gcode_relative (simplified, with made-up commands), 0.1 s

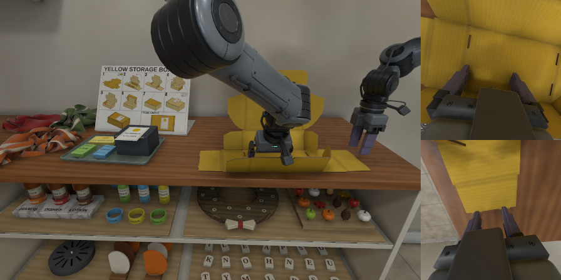R 236 -241 50, 0 3 -100, 100 6 0, 48. L 194 66 20, 47 2 -88, 4 -100 0, 94. Base. Camera -456 219 383, 91 4 -41, 4 -100 -1

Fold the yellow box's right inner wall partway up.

T1 G91 G1 X0.6 Y-11.2 Z-2.8 A-0.7 B-0.1 C0.2 S66.2
